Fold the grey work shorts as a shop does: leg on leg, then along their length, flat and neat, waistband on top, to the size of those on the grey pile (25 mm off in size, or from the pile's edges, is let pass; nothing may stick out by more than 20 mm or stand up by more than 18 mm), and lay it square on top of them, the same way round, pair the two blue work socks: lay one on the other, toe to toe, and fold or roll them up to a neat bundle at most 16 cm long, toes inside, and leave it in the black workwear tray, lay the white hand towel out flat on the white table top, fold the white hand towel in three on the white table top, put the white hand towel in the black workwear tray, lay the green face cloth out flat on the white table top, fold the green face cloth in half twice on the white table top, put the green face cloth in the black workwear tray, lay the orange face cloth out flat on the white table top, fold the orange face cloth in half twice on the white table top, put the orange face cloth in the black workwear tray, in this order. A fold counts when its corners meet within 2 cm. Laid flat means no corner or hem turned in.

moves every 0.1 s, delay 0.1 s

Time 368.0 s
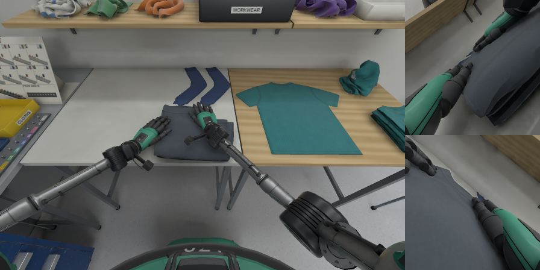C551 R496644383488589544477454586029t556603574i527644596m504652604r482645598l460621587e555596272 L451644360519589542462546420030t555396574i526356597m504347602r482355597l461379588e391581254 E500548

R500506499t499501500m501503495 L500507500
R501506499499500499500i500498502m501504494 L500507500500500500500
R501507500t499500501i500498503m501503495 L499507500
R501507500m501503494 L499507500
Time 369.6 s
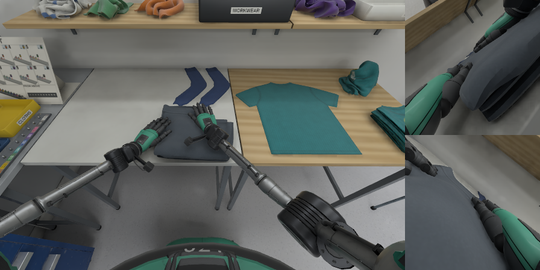C551 R495645383487589544477454586030t557604574i527643597m504654601r482645598l460624584e554596273 L451646361521588543463548420029t555396574i527357597m505346602r482355597l461379588e392583254 E500548

R501472501t499500500 L499471501499500502500
R500467500501500499500i500500499 L500466500t501500500i500499500
R500477500t498501500 L500476499t500498498i500499499m500500499
R500490500i499501498 Li500499499
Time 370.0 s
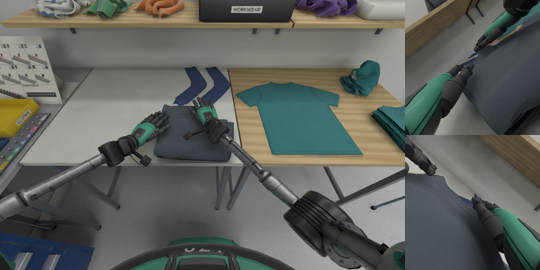C551 R496635383489589544477455586029t556604574i527642599m504653602r482645598l460623585e558596272 L451635360519589542463546419031t556398577i527358598m505347602r482355597l461379588e387576255 E500548

L500499500
hold
Lt500500499
B503504500
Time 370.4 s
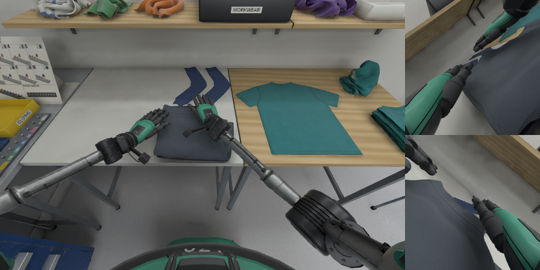C551 R496633383489589544477455586029t556604574i526643597m504653602r482645598l460623585e558595272 L451633360519589542462546419030t556396575i527357597m505347602r482355597l461379587e386574255 E500548

Rt501500500 B509512500
Ll499498497 B516522500
B523531500
B528539500
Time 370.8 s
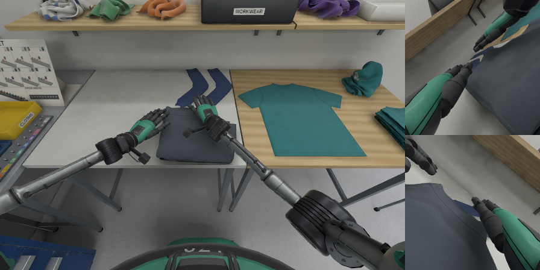C551 R495632384489589545477454586030t557604574i526643597m504653602r482645598l460623585e557596273 L450632361518589542462546420030t556396574i527357597m505347602r482355597l461379587e384575257 E500548

Rt498500500 B533545501
Ll500498498 B536550501
Rt499500500 B537552500
Rt498501500 Ll500498497 B537551500
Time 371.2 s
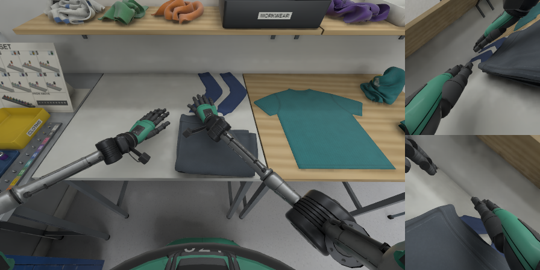C551 R496633383489589544477454586030t558603574i526643597m504653602r482645598l460623585e558595273 L451633360519589542462546420030t556396574i527357597m505347602r482355597l460379587e385575256 E500548

Rt500501500 B536549500
Rt498501500 Ll500499498 B533545500
Rt501500500 B528539500
R501499498500500500500t499500500 L502499499500500501500l499498498 B522531501
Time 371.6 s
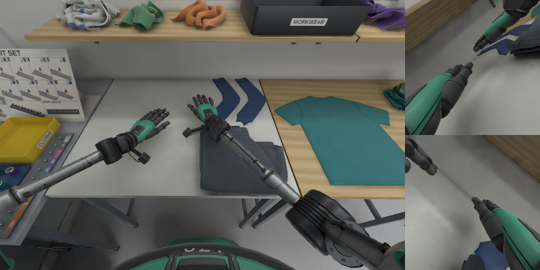C551 R496633383489589544476455586029t556604574i526643597m504653602r482645598l460623585e559595272 L451633360519589542462546419030t556396574i527357597m505347602r482355597l461379587e386574255 E500548

L502498498 B516522501
R502498498t499500500 Ll499498497 B509512500
Ll500498498
Ll500500499
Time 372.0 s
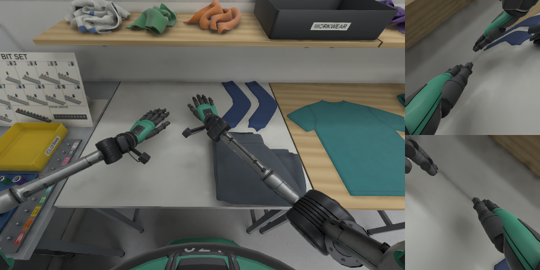C551 R496633383490589544476455586029t555604574i526643597m504653602r482645598l460623585e559595272 L451634360519589541462545419030t556396574i527357597m505347602r482355597l460377585e387574255 E500548

Ll500501501
hold
hold
hold
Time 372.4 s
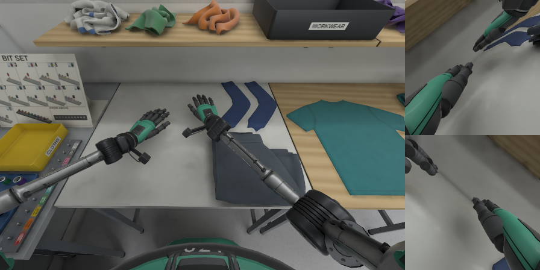C551 R496633383489589544477455586029t555604574i526643597m504653602r482645598l460623585e558595273 L451633360518589542462546419030t556396574i527357597m505347602r482355597l460377585e385574256 E500548

hold
hold
R511495499499499500500 L505502497500506500500
R522491498 L508505494500512500500
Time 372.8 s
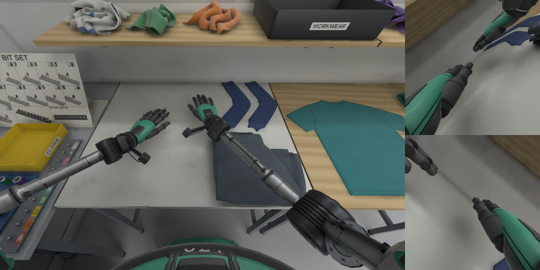C551 R496633383489589544476455586029t555604574i526643597m504653602r482645598l460623585e558595272 L451633360518589542462546419030t556396574i527357597m505347602r482355597l460377585e385574256 E500548

R526489498498499500500 L509506493500514499500
R526489497497498500500 L510506492500515499500
R526488497 L509506492500515499500
R526489497498499499500 L509505493500514499500
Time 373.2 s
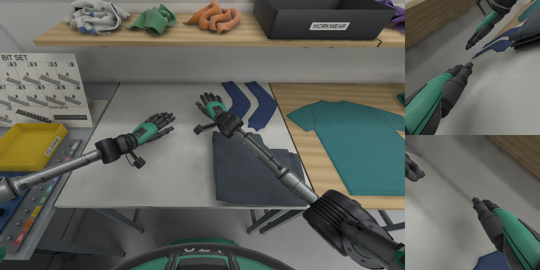C551 R506628382489590541475457587029t555604574i526643597m504653602r482645598l460623585e569594272 L455636357527589538447546429030t556396574i527357597m505347602r482355597l460377585e384568261 E500548

R526490497497499499500 L509505493500514499500
R526489498498498500500 L509506493500515499500
R526489498498498500500 L510506493500515500500
R526489497498499500500 L510506493499514500500
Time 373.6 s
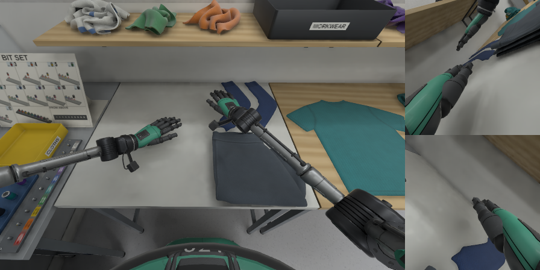C551 R518624381489592539472460587029t555604574i526643597m504653602r482645598l460623585e579591271 L460638354535588531433547442030t556396574i527357597m505347602r482355597l460377585e385563269 E500548

R526489497498499500500 L510506493499514499500
R526490497497498499500 L510506492500514499500
R525489498 L509505493500514500500
R525489498498499500500 L510505493500515500500
